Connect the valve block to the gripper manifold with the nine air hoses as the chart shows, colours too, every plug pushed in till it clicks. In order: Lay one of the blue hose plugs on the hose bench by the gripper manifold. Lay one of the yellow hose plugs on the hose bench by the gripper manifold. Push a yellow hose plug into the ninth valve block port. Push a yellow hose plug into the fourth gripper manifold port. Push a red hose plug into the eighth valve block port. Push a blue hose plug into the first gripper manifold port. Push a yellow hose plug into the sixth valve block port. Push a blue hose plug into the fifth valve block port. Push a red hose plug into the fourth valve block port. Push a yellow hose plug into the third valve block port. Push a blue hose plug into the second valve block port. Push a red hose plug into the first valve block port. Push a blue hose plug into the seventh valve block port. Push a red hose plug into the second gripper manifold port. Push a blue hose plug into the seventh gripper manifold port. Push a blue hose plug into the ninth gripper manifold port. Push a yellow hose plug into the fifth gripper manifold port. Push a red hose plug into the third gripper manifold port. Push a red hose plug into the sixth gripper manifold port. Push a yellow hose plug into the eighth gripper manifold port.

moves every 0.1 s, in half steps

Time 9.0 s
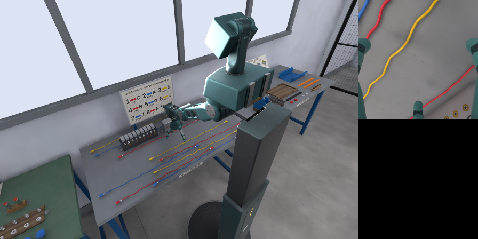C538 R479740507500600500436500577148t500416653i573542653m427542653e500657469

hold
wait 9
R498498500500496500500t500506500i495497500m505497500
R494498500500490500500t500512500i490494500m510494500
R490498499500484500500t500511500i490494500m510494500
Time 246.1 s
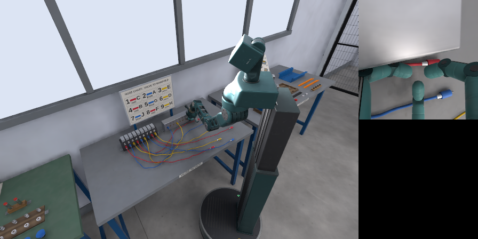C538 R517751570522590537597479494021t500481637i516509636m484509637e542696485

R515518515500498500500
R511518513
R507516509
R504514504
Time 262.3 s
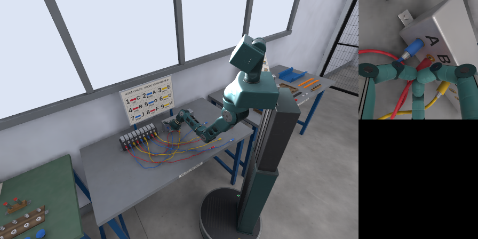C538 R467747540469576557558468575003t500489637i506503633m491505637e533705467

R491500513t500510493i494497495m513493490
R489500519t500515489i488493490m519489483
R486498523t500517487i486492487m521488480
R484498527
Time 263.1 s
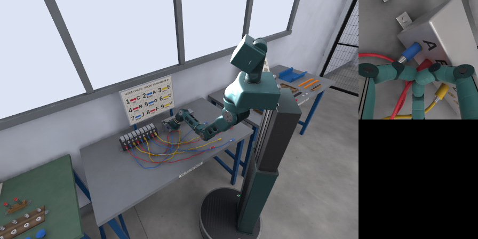C538 R465747541469577555557469576001t500489636i504502632m490506637e531703470

hold
R491496517
R495496508i488493489
R498498500t500511491i493496494m516491486
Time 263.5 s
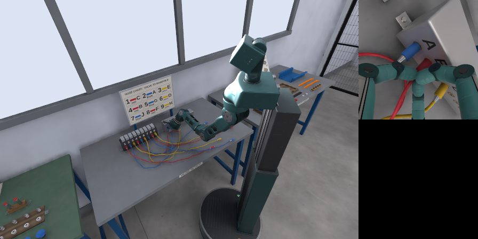C538 R466747541468577556557468576001t500489637i504503632m490505637e532704469

R502498496t500501497i503502501m503498495
R505498490t500493500i511506504m494503499
R505498486t500491500i511507504m493504499
R507494482t500491501m492505500
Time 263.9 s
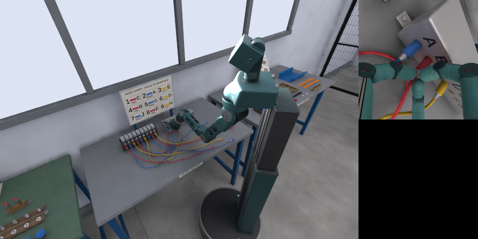C538 R466746540468576557558468575013t500485636i512507635m487507636e533705467

R509486483500502500500t500493501m496502501
R519470485500508498500
R533458486498518498500t500501500
R542468495498528500500
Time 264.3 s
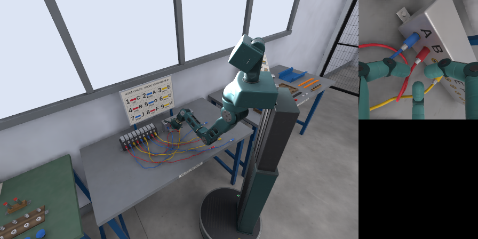C538 R471740536473576559563468571023t500479637i516509636m483510637e535708463

R546488507498534500500
R545498513498536500500t500501500
R547502515498536498500
R545504515496536498500
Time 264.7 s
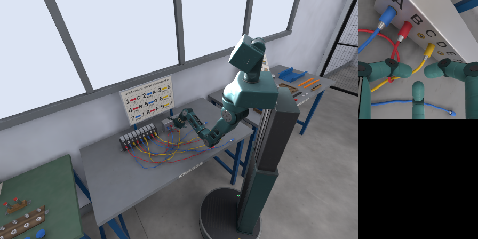C538 R481739538489578562579469553022t500481636i516509636m483510637e538710461

R545504515498536500500
R545504513498536500500
R545504513498536500500
R547504515498536500500
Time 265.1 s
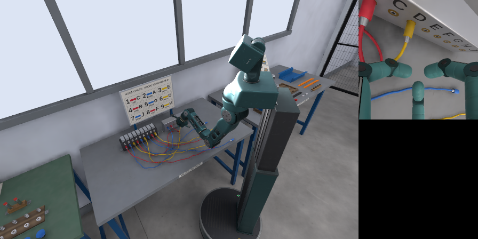C538 R492740542506579561591470530021t500481636i516509636m483510637e539710460

R547504515498536500500
R545504515498536500500
R545504515498536500500
R545504517498536500500
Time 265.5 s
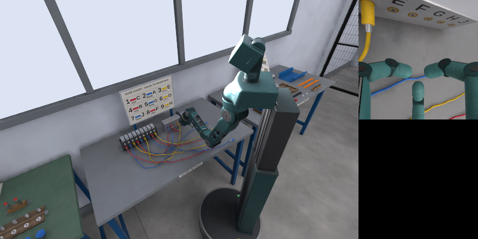C538 R501741544520580556595470508021t500481636i516509636m483510637e540710461

R545504515498536500500
R545504515498536502500
R547504515498536502500
R547504515498536500500
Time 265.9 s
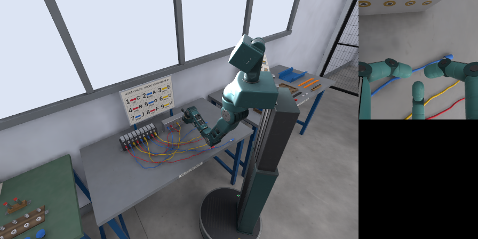C538 R513742548535582546594471479021t500481636i516509636m483510637e541709463

R547504515498536500500
R547506517498536502500
R547512517498534502500
R545522517500528502500
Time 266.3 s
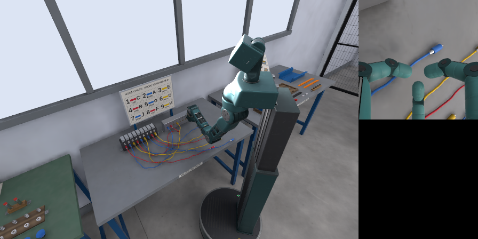C538 R524744551545583533585472455021t500481636i516509636m483510637e541708467

R541530517500522500500
R531532514500514500500
R519526509500506500500
R510516503500502500500
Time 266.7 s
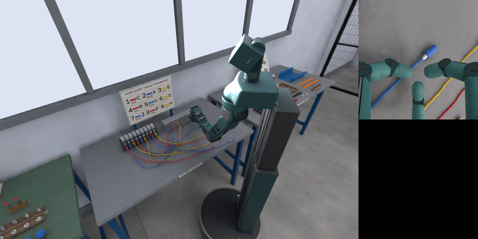C538 R531750554548583528579472446021t500481636i516509636m483510637e543707469

hold
hold
hold
R508502505
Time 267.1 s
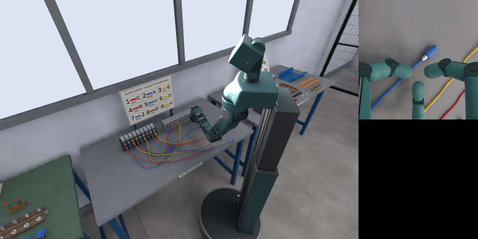C538 R531751554548583528579472446021t500481636i516509636m483510637e543707469

R517504511
R521508514
R523510514
R521512514500502500500
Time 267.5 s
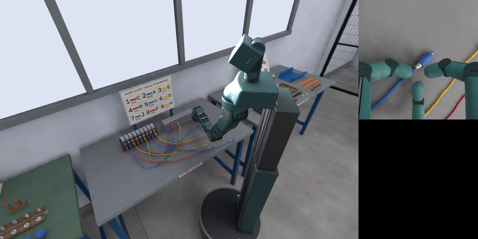C538 R536753557549583527579472445021t500481636i516509636m483510637e545707470

R517514511
R513516509
R510516505
R506512504
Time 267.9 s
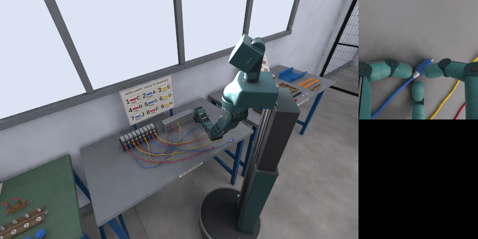C538 R539756559549583527578472445021t500481636i516509636m483510637e546706471

R504510502
R502506500
hold
Rt500503500i498499500m502499500
Rt500505500i496498500m504498500
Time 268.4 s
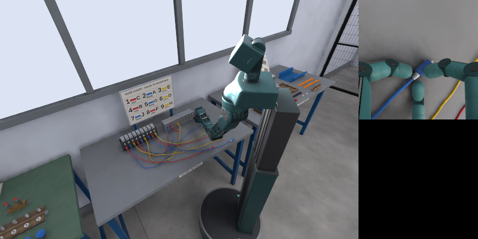C538 R539756559549583527579472445020t500482636i516509636m484509636e546706471

hold
R502506500t500504500i500500501m504498500
Rt500504500i501500500m504498500
Rt500504500m504498500
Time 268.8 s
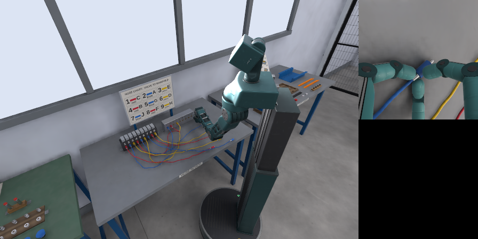C538 R539756559549583527579472445012t500487636i514508636m488507636e546706471

Rt500504500m504498500
Rt500500499i499499500m501499499
Rt500502498i495497498m504498497
Rt500502497i495497497
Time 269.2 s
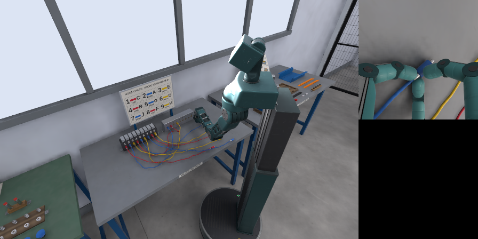C538 R539756559549583527579472445010t500489636i514508636m489506636e546706471

Rt500502498m504498497
R500506498i497498499
Rt500503498m504498497
Rm505497497
Ri499499501
R500508498
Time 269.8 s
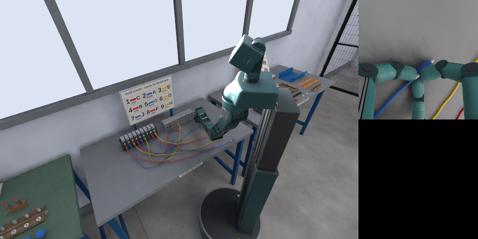C538 R539756559549583527579472445008t500488636i512507634m490506636e546706471

R500506498
R500500498
R500492498t500504497i498499500m505496495
R500480500i499499500m505497495
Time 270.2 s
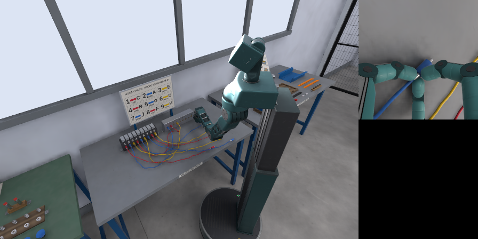C538 R539755559549583527579472445008t500488636i512507635m490506636e546706471

R500470500t500503498i500500501m504497496
R500466500i498499499m504498497
R500468498
R500480500
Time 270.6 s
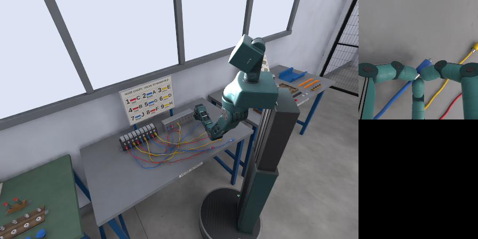C538 R539749559549583527579472445008t500488636i511506634m490506636e546706472

hold
hold
hold
R496496498500494500500
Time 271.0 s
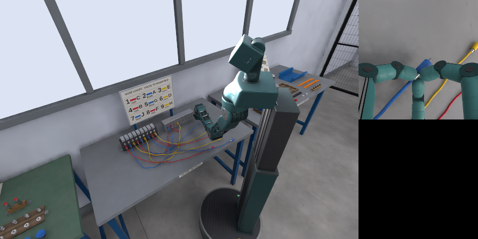C538 R539748559549583527579472445007t500488636i511506634m490506636e546706472

R492492495502486500500
R486490493502478498500
R482486493500474498500
R479484490500470498500
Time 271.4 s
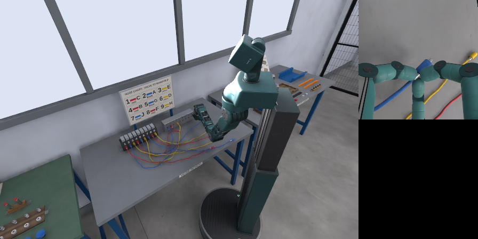C538 R536746558544582536587471459007t500488636i511506634m490506636e546707469

R477484490502466498500
R477484490502464498500
R479484490502462498500
R479484490500462500500
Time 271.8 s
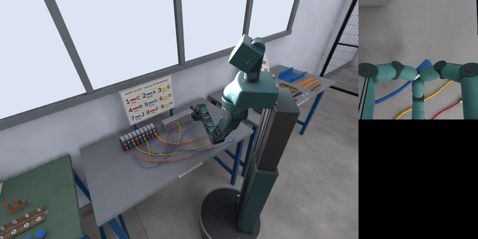C538 R530742556533581548594471485007t500488636i510506634m490506636e548709466

R477486490500464500500
R477488490502464498500t500504498i498499500m505497497
R477488490502464498500t500503498i499499500m504497497
R477490490502464500500
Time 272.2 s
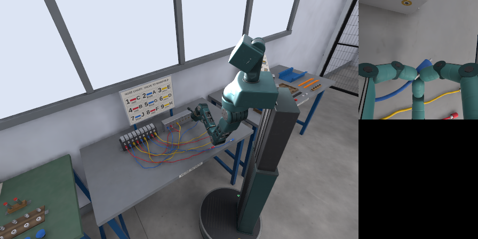C538 R525739554519580557595470511007t500489636i510506634m490506636e549710464

R479492490502464500500t500504498m505497497
R479494490502464500500
R476494492502464500500
R476498492502464500500i499499500
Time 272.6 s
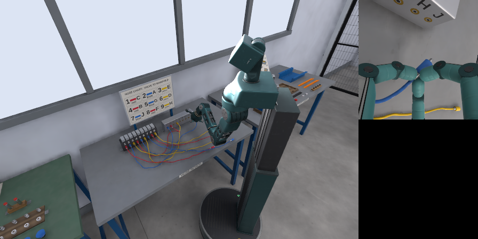C538 R519738553503579562588469535006t500489637i510506634m490506637e550711464

R478500492502464500500t500504497i498499499m506497496
R479500490500464500500i499499500
R478500492500464500500i498499499
R476504494502464500500t500505497i498499499m506496495
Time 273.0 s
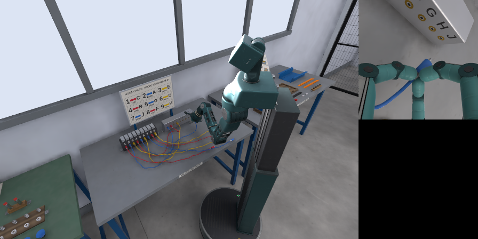C538 R514738551485578561575469558006t500489637i510506634m490506637e551710465

R474510496502462502500m506497496
R470516506502464502500t500504497i499499500
R465522518502468500500
R464528528502476500500
